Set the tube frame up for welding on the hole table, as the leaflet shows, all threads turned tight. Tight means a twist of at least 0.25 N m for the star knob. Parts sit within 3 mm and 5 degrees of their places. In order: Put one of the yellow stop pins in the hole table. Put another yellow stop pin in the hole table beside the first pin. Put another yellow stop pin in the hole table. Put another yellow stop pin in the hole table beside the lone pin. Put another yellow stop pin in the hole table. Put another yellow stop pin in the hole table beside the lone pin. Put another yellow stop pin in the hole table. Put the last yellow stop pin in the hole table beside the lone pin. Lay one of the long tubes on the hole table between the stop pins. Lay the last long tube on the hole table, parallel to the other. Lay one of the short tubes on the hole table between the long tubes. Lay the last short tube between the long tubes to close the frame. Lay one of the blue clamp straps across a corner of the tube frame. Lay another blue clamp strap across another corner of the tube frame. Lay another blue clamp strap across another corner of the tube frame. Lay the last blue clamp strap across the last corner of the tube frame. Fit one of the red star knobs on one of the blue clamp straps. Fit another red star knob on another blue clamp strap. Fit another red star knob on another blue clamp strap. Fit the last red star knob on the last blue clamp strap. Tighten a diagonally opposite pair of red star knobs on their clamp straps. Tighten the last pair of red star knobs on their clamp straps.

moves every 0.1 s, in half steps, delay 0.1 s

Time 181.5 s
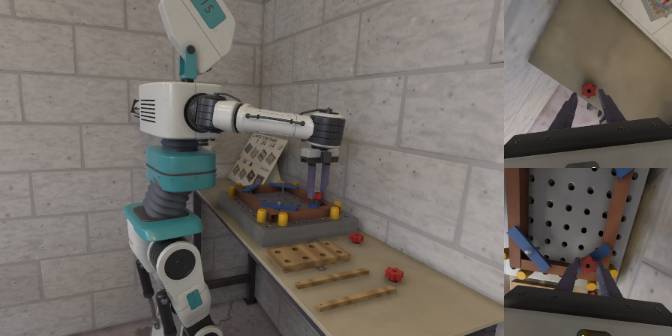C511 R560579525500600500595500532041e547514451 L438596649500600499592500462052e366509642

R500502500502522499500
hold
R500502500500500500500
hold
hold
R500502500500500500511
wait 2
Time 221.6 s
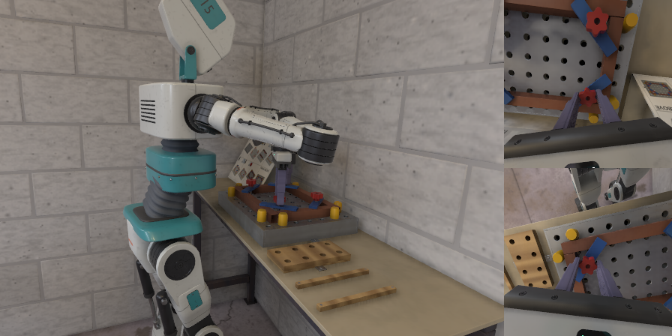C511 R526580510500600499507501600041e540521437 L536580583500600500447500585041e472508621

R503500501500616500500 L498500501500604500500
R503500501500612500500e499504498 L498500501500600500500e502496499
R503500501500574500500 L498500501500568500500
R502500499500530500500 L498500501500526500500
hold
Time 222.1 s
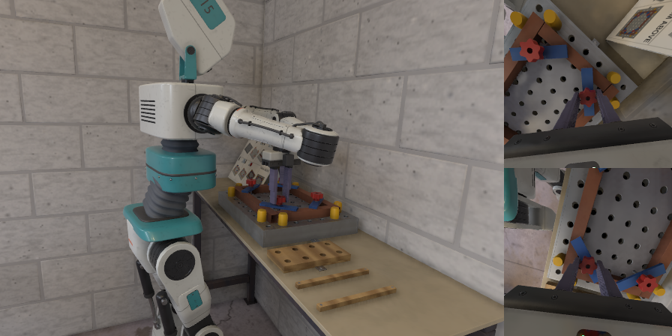C511 R526580510500600499586501550041e540522437 L536580583500600500533500595041e472508621

hold
R500500500
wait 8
R500500500500500500511 L498500501500500500511
hold
hold
hold
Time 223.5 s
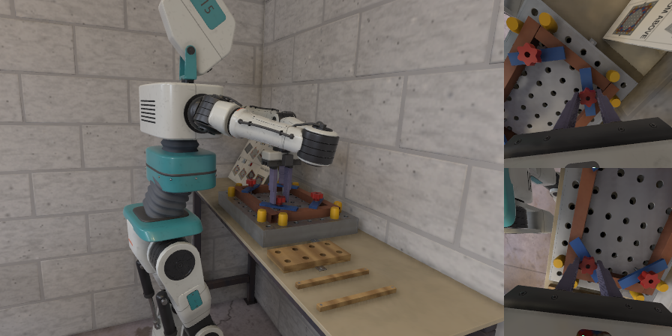C511 R526580510500600499588501547047e540522437 L536580583500600500535500594042e472508621

hold
hold
R500500500500478500500 L502500499500480500500
R500500500500432500500 L500500500500438500500
R502500499500398500500 L500500500500406500500
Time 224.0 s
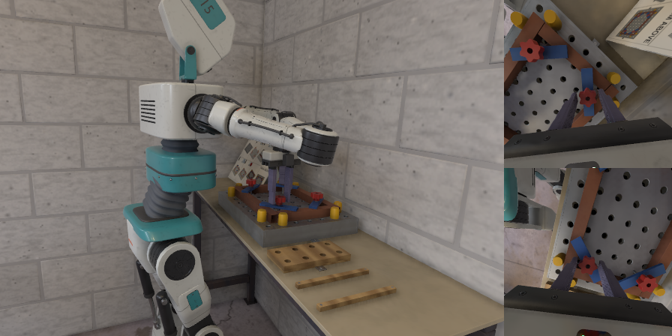C511 R526580510500600499580501560052e540522437 L536580583500600500522500597052e472508621

R500500500502386499500 L500500500500396500500e502496499
R500500500502386499500 L500500500501396502500
R500500500500386500500 L500500500500398500500
R501500502500386500500 L499500498500398500500e500496500
R501500502500386500500 L500500500500396500500
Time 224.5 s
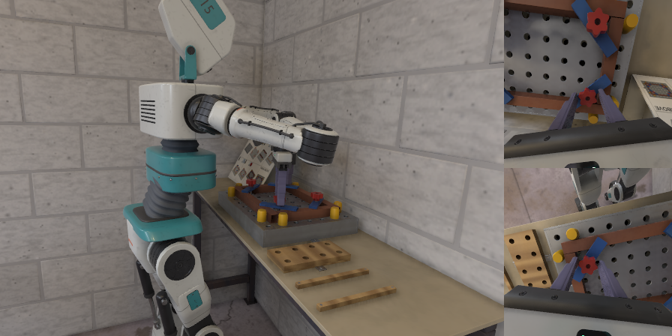C511 R526580510500600500485500599052e540522437 L536580583500600500431500572052e472508621

R500498500500386500500e501492497 L502500499500396500500
R500500500500386500500 L500500500500396500500
R500500500500386500500 L498500501501396502500
R500500500500386500500 L500500500501396502500e501496497
R500500500500386500500 L502500499500396500500
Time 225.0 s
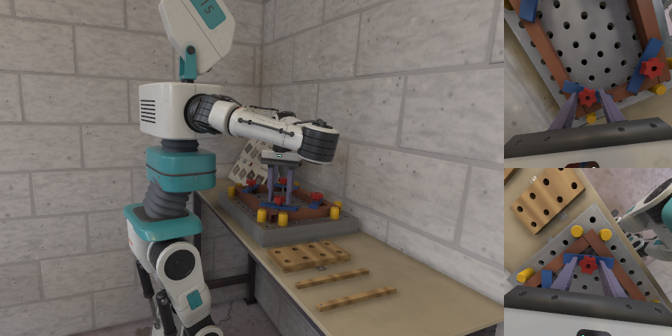C511 R526580510500600500405500531052e540521437 L536580583500600500402500480052e472508621

R499500498500388500500e500490496 L500500500500396500500
R500500500500388500500 L498500501500398500500
R500500500500386500500 L500500500500398500500e500494500
R500500500500386500500 L500500500500396500500
R500500500500386500500 L500500500500396500500
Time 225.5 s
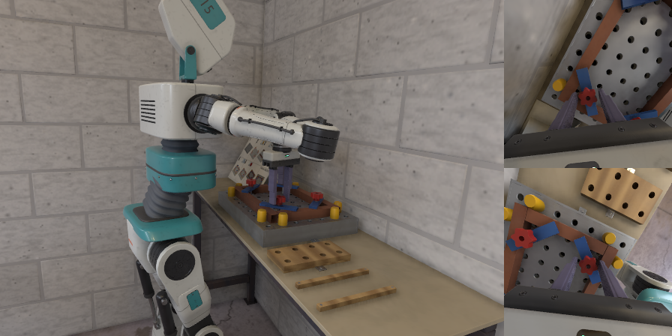C511 R526580510500600500429501429052e540520437 L536580583500600500464500407052e472507621

R500500500500386500500 L500500500500396500500e498496501
R500500500500386500500 L500500500500396500500
R500500500500386500500 L500500500500396500500
R500500500498386501500 L500500500500396500500e500496500
R500500500500386500500 L500500500500398500500
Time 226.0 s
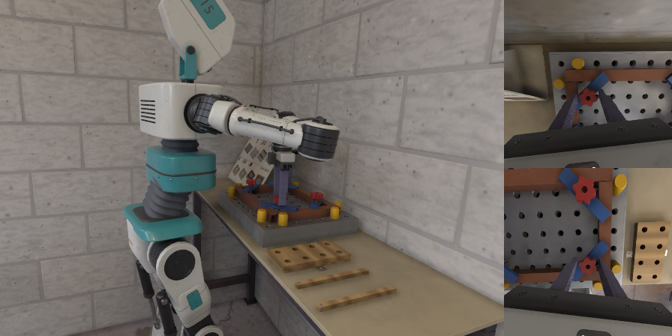C511 R526580510500600501521501402052e540519436 L536580583500600500551500414052e472507621

R500500500500388500500 L500500500500398500500e503494496
R499500498500388500500e503498501 L500500500500396500500
R500500500500386500500 L500498500500396500500
R500500500499408498460 L500498500500416500460
R500500500500454500460 L500502500500458500460
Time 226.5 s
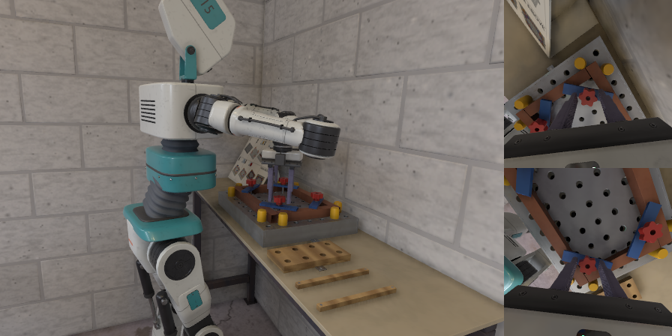C511 R526580510499600500598501482052e540518437 L536580583500600501600500505052e472505620

R502500499500488500460 L500502500500490500460
L500500500500500500460
R502500499500502500490 L500500500500502500490
R502500499500502500490 L500500500500502500490
R502500499499522498490 L500500500500520500490
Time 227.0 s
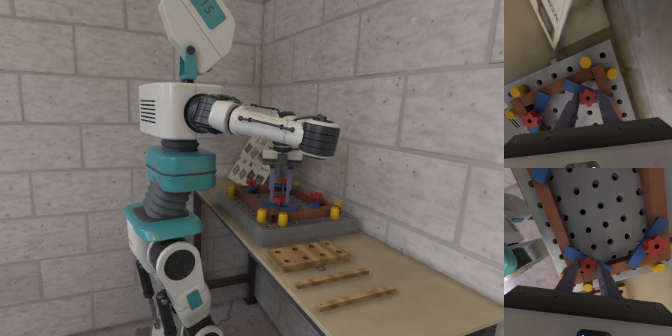C511 R526580510499600500600501494041e540518437 L536580583500600501599500515041e472505620

R502500499500568500500 L500500500500562500500
R502500499500602500500 L500500500498594501500e498500501
R502500499499612498500e500500500 L500500500498602501500
R502500499499614498500 L500500500500602500500
R502500499500616500500 L500500500500604500500
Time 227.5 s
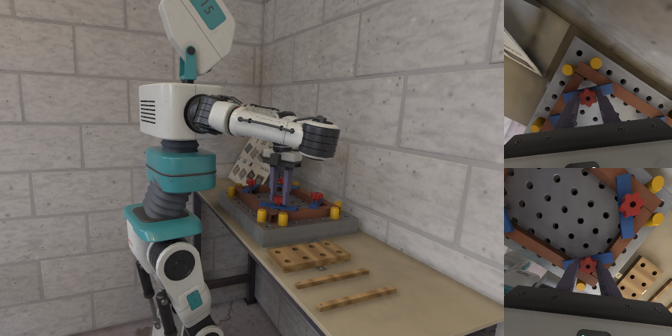C511 R526580510499600500566501425041e540519437 L536580583500600501584500446041e472505620

R502500499500616500500 L500500500498604501500
R502500499497614499500 L500500500500604500500
R503500501498614501500 L500500500500604500500e496498502
R503500501500614500500 L500500500498604501500
R502500499500614500500e499500503 L500500500498604501500
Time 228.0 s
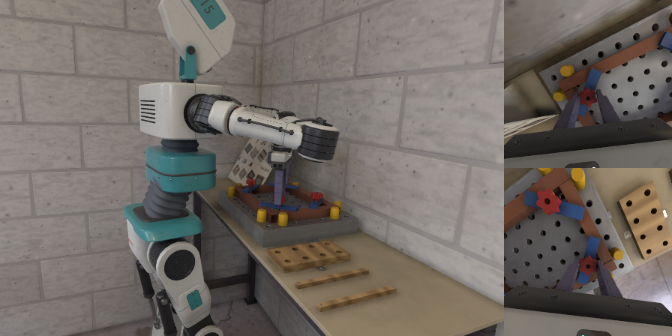C511 R526580510500600501463501407041e540520436 L536580583500600500500500400041e472506621

R502500499498614501500 L500500500500604500500
R503500501498614501500 L498500501500604500500
R503500501500614500500 L498500501498604501500e501500502
R503500501500614500500 L498500501498604501500
R502500499498614501500 L500500500500604500500
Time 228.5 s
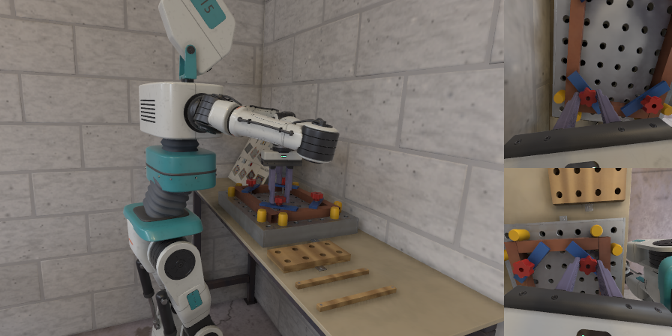C511 R526581510500600501400500491041e539520436 L536580583500600500416500446041e472507621

R503500501498614501500e503504501 L498500501500604500500e500500500
R503500501500614500500 L498500501500604500500
R503500501500614500500 L498500501500604500500
R503500501500614500500e501504502 L498500501500604500500e502500499
R503500501500614500500 L498500501500604500500
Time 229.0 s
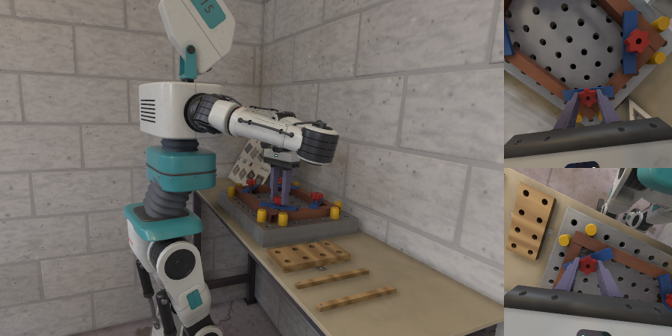C511 R526581510500600500447500585041e540522437 L536581583500600500409500542041e472508621

R503500501500614500500 L498500501500604500500
R503500501500614500500e501496497 L498500501500604500500e502498499
R503500501500614500500 L498500501500604500500
R502500499500614500500 L498500501500604500500
R502500499500614500500 L498500501500604500500
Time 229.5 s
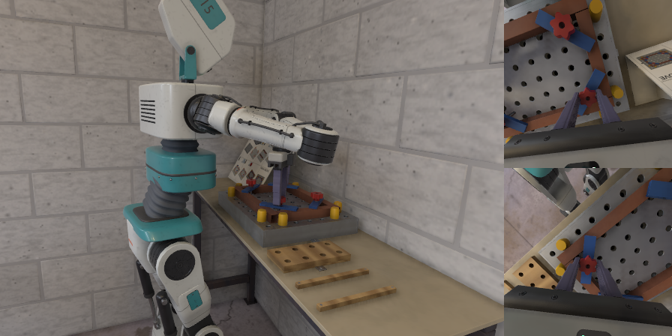C511 R526581510500600499552501586041e540522437 L536581583500600500487500599041e472508621

R502500499500592500500 L498500501500584500500e503494501
R502500499500546500500 L498500501500542500500
hold
hold
R500500500500500500500
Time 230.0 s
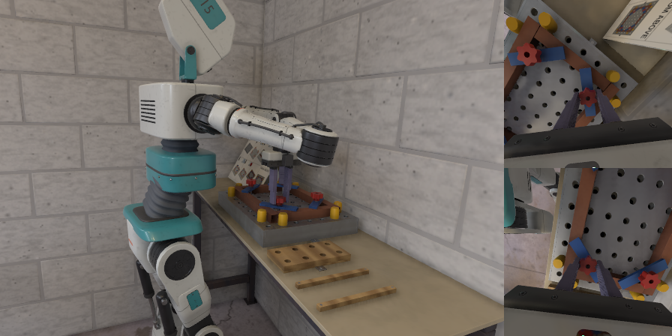C511 R526581510500600500588501547041e540523437 L536581583500600500535500594041e472508621

hold
hold
hold
R500500500500500500511 L500500500500498500511
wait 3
R500500500500498500500
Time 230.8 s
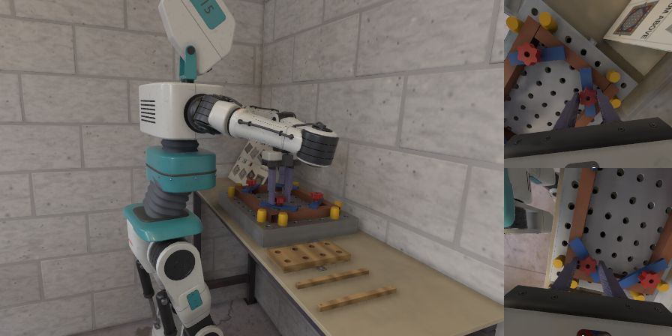C511 R526581510500600500588501547052e540523437 L536581583500600500535500594051e472508621

R500500500500464500500 L500500500500468500500
R500500500500416500500 L500500500500426500500
R501500502500392500500 L500500500500402500500
R501500502500388500500 L500500500500396500500e500494500
R502500499500386500500 L500500500500396500500
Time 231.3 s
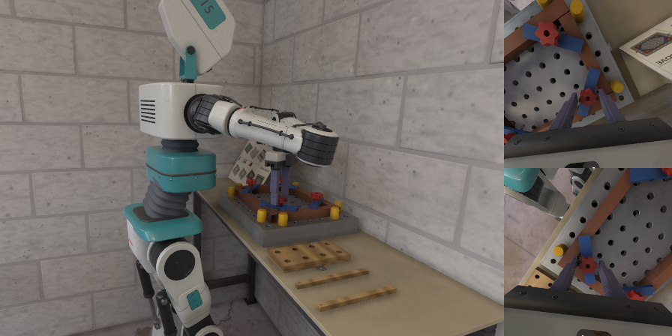C511 R526581510500600499552501585052e540523438 L536581583500600500488500599052e472509621

R502500499502386499500 L500500500500396500500
R500500500502386499500 L499500498501396502500e501498497
R498500501500386500500 L500500500501398502500
R500500500500386500500e501492497 L500500500500398500500
R500500500500386500500 L500500500500396500500
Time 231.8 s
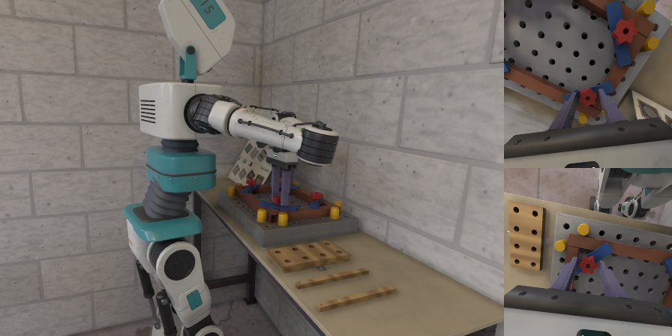C511 R526581510500600500448500585052e540522437 L536581583500600500410500543052e472508621

R500500500500386500500 L500500500500396500500e500494500
R500500500500386500500 L500500500500396500500
R500500500500388500500 L500500500500396500500
R500500500500386500500 L500500500500396500500e500496500
R500500500500386500500 L500500500501396502500
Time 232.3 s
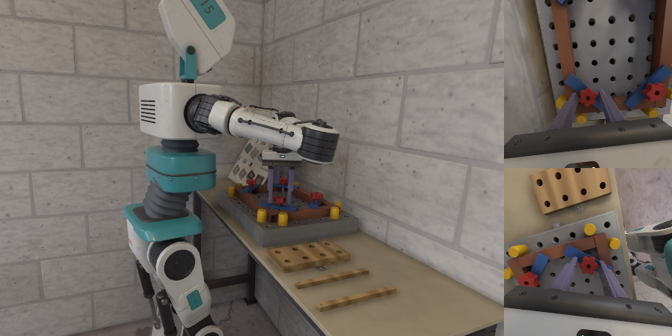C511 R526581510500600500400500492052e540521437 L536581583500600500415500447052e471507621

R500498500500386500500 L500500500500396500500
R500500500500386500500 L500500500500396500500e500496500
R500500500500388500500 L500500500500398500500
R499500498500388500500e500492500 L502498499500398500500
R500500500500386500500 L500500500500396500500
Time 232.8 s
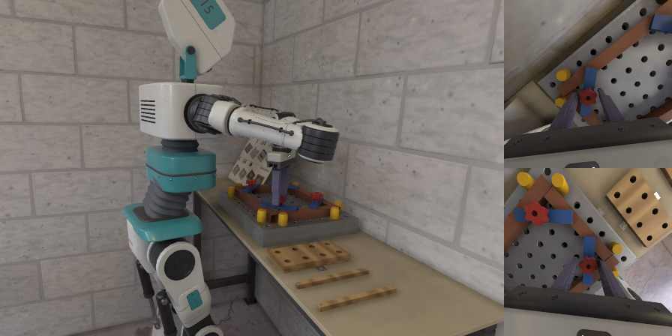C511 R526581510500600501452501412052e540520436 L536581583500600500490500401052e472506621

R500500500500386500500 L500500500500396500500e498496501
R500500500498386501500 L500500500500396500500
R500500500500386500500 L500500500500396500500e498494501
R500500500500386500500 L500502500500396500500
R499500498499386498500 L498500501500396500500e498494501
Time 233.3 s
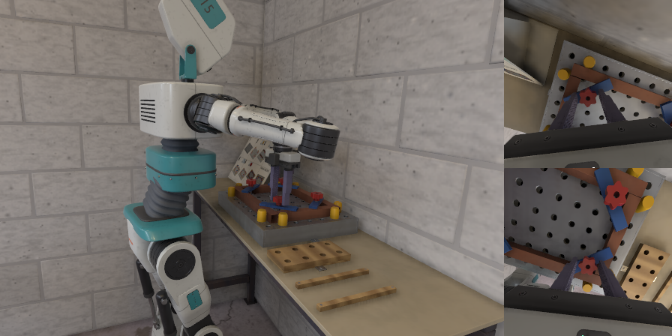C511 R526581510499600500565501424052e540519436 L536581583500600501584500446052e472505621

R500500500500388500460 L498500501500398500460
R500500500500422500460 L500498500500428500460
R502500499500468500460 L502498499500472500460
R502500499500494500460 L500500500500496500460
R502500499500502500490 L500500500500502500490
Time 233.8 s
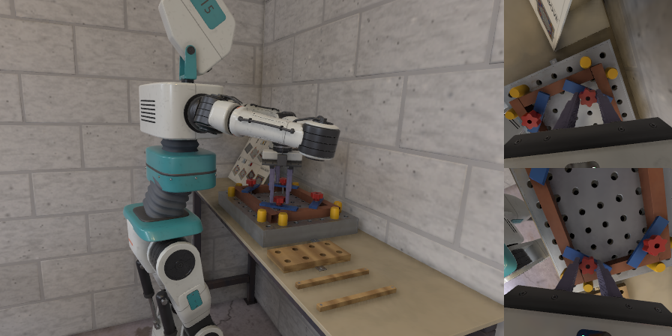C511 R526581510499600500600501494041e540519437 L536581583500600501599500515041e472505620

R502500499500536500490 L500500500500532500490
R502500499499584498490e501498502 L500500500500574500490e498498501
R502500499500610500500 L500500500498598501500
R502500499500614500500 L500500500498604501500
R502500499500614500500 L500500500500604500500e500502500
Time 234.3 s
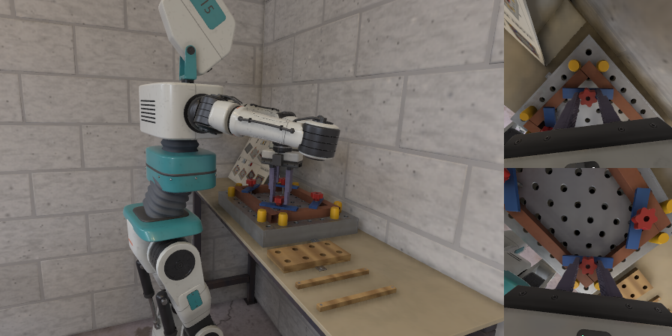C511 R526581510499600500583501444040e540519436 L536581583500600501595500468041e472505620

R502500499500614500500e499498498 L500500500500604500500
R500500500500614500500 L500500500498604501500
R500500500500614500500 L498500501498604501500
R500500500500614500500 L498500501500604500500
R500500500500614500500 L498500501500604500500e499504503
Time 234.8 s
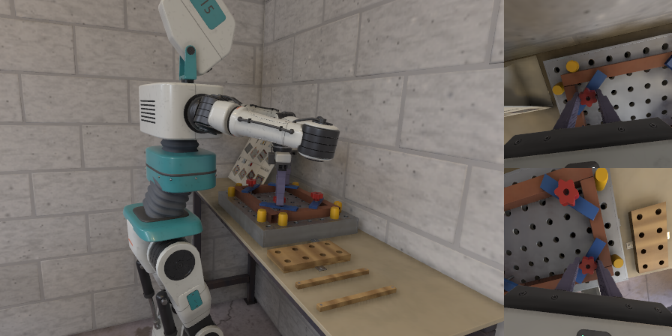C511 R526581510500600501488501401040e540520436 L536581583500600500524500403041e472506621

R500500500500614500500 L500500500500602500500
R500500500500614500500 L498500501500602500500
R501500502500614500500e502504499 L498500501500604500500e500498500
R501500502500614500500 L498500501500604500500
R503500501500614500500 L498500501500604500500
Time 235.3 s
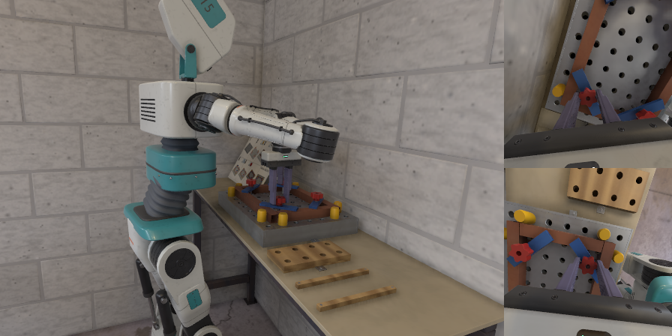C511 R526581510501600500406501466040e539520436 L536581583500600500431500427041e472507621

R503500501500614500500 L498500501500604500500
R503500501500614500500e502504504 L498500501500604500500e500498500
R503500501500614500500 L498500501500604500500
R503500501500614500500 L498500501500604500500
R503500501500614500500 L498500501500604500500e501502502
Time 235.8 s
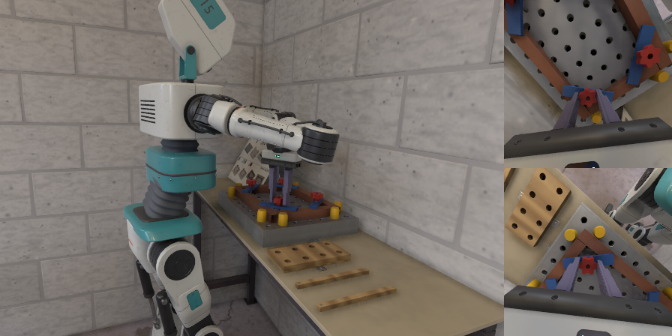C511 R526581510501600500420501560040e540522437 L536581583500600500400500509041e472508621

R503500501500614500500 L498500501500604500500
R503500501500614500500 L498500501500604500500e503498501
R503500501500614500500 L500500500500604500500
R503500501500614500500 L500500500500604500500
R503500501500614500500e500498496 L500500500500604500500e500498500
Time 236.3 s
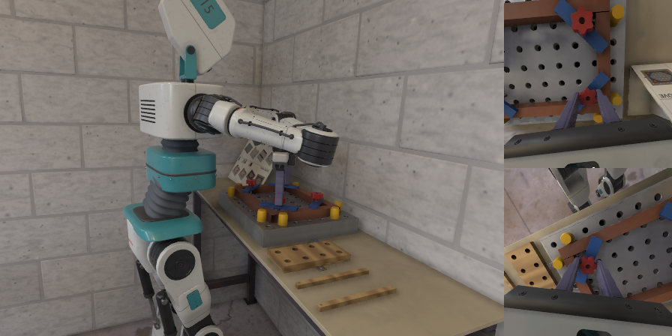C511 R526581510500600499527501596040e540523438 L536581583500600500463500593041e472508621

R502500499500614500500 L500500500500602500500
R502500499500580500500 L500500500500572500500
R502500499500532500500 L500500500500530500500
hold
hold
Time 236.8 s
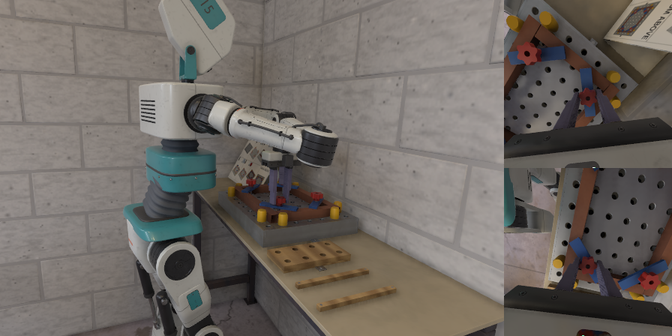C511 R526581510499600500588501547040e539523437 L536581583500600500534500594041e472508621

R502500499500500500511 L500500500500500500511
hold
hold
hold
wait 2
R500500500500484500500 L500500500500486500500
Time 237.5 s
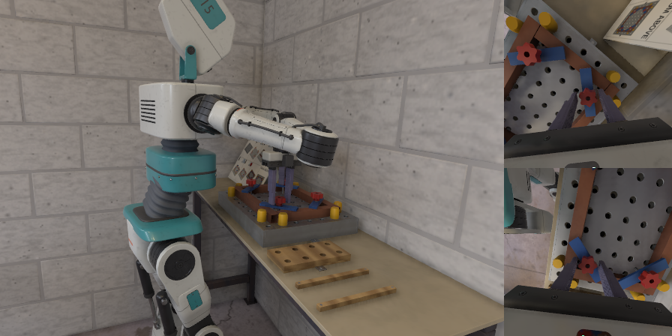C511 R526581510499600499588501547051e539523437 L536581583500600500535500594052e472508621

R500500500500440500500 L500500500500444500500
R500500500502402499500 L500500500500408500500e500496500
R501500502502386499500 L500500500500394500500
R500500500500384500500 L500500500500392500500
R500500500500384500500e501494502 L500502500500394500500e501496502
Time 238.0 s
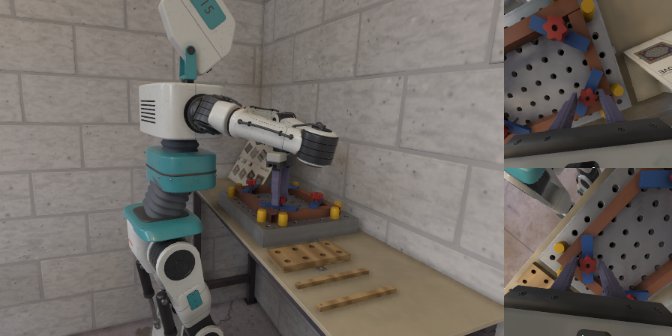C511 R526581510500600500542500591051e539523437 L536581583500600500475500597052e472508621

R500500500500386500500 L500500500500394500500
R500500500500386500500 L499498498500392500500
R500500500500384500500 L500500500501392502500e502500499
R500500500500384500500 L500500500501394502500
R500500500502386499500 L500500500500394500500e500492500
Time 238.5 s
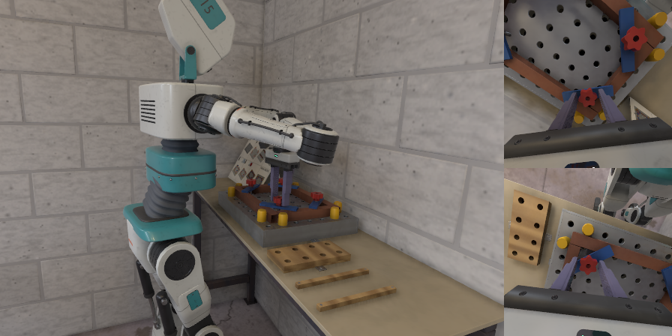C511 R526581510500600499437501578051e540522437 L536581583500600500404500528052e472508621

R500500500500386500500 L500500500500392500500
R500500500500384500500e501490497 L500500500500392500500
R500500500500384500500 L500502500500394500500
R500500500500386500500 L500500500500394500500
R498500501500386500500 L500500500500392500500e500496500
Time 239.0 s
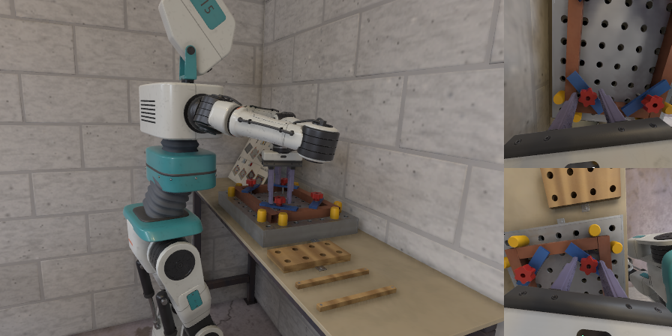C511 R526581510501600500402501478051e540520437 L536581583500600500427500432052e472507621

R500500500500384500500 L500500500500392500500
R500500500500384500500 L500500500500394500500e498494501
R500500500500386500500 L500500500500394500500
R500500500500386500500 L500498500500392500500
R500500500500384500500 L500500500498392501500e500496500
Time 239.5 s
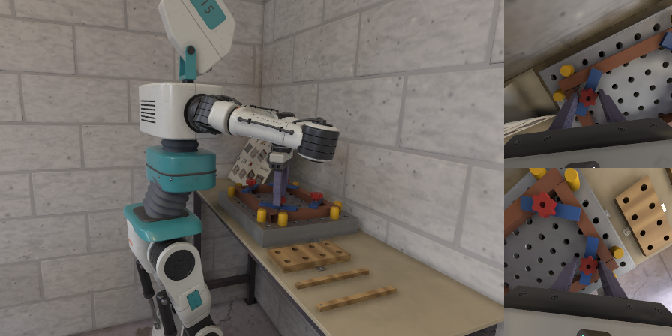C511 R526581510500600501476501403051e540520436 L536581583501600500521500402052e472506621

R500500500500384500500 L500500500500394500500
R500500500500386500500 L500500500500394500500
R500500500500386500500 L500500500500394500500e498498501
R500500500499384498500 L500500500500392500500
R500500500499384498500e504492503 L500500500500392500500e501492497
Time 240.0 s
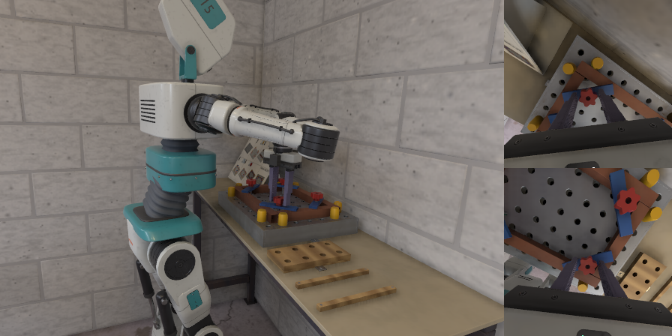C511 R526581510499600501577501436051e540519436 L536581583500600500595500468052e472506621

R499500498500400500500 L498500501500406500500
R500500500500444500500 L500500500500448500500
R500500500
hold
hold
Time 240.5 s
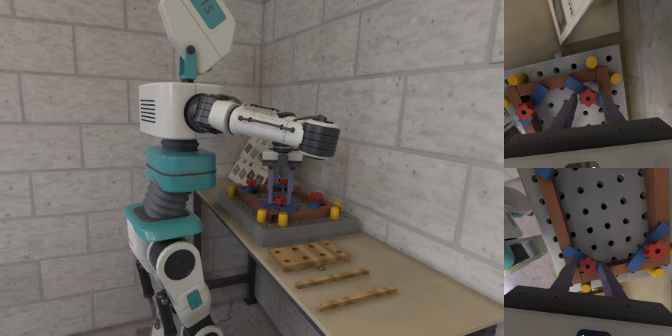C511 R526581510500600500600500501051e540518437 L536581583500600501595500532052e472505620

R500500500500500500460 L500500500500500500460
R500500500500500500460 L500500500500500500460
R500500500500500500460 L500500500500500500460
hold
L500500500500500500460
R502500499500500500490 L500500500500500500490
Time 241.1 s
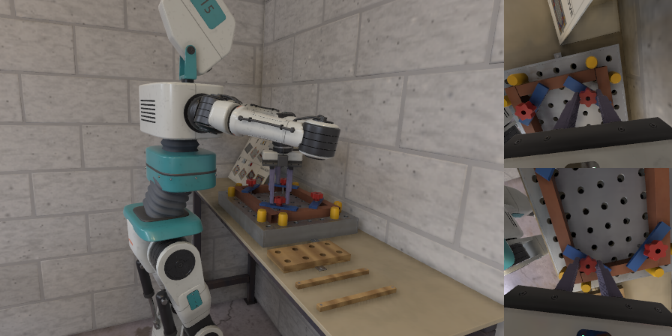C511 R526581510499600500600501500041e540518437 L536581583500600501595500532041e472505620

R502500499500514500490 L500500500500512500490
R502500499500558500490 L500500500500550500490
R502500499500596500500 L500500500500584500500e500500500
R502500499500608500500 L500500500500596500500
R502500499500610500500e499496498 L500500500500598500500
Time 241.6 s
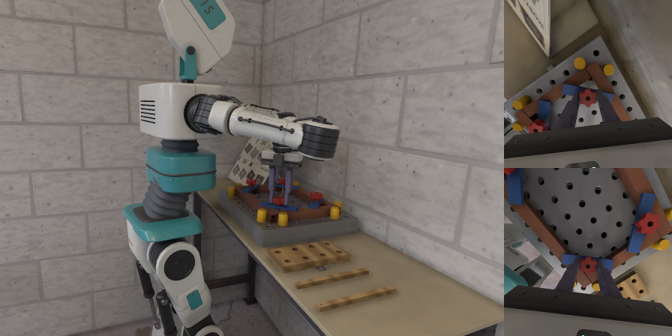C511 R526581510500600500588501452041e540519437 L536581583500600501599500488041e472505620

R502500499500612500500 L500500500500598500500
R502500499500612500500 L500500500498598501500
R502500499500610500500 L500500500498598501500e500500500
R502500499500610500500 L500500500500598500500
R502500499500610500500 L500500500500598500500
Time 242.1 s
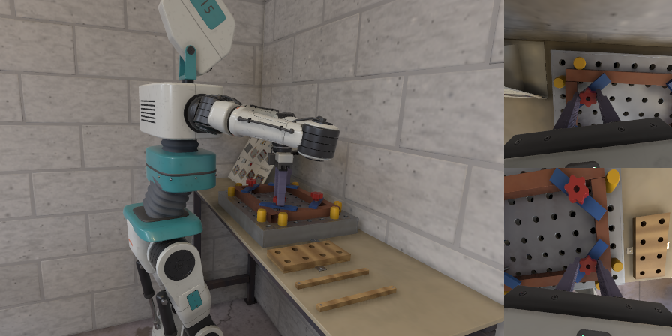C511 R526581510500600501501501400041e540519436 L536581583500600500548500412041e472506621

R503500501500610500500 L500500500500598500500
R503500501500612500500 L500500500500598500500e498500501
R503500501500612500500 L500500500500598500500
R502500499500610500500 L500500500498598501500
R502500499500610500500e499506498 L500500500498598501500e498500501
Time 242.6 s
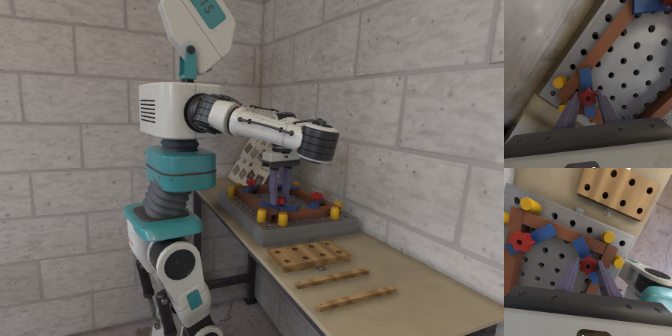C511 R526581510500600500413501451041e540521437 L536581583500600500457500410041e472507621

R503500501500612500500e502498499 L498500501500598500500
R503500501500612500500 L498500501498598501500
R503500501500612500500 L498500501498598501500
R503500501500610500500 L500500500500598500500e501502502
R503500501500610500500 L500500500500598500500
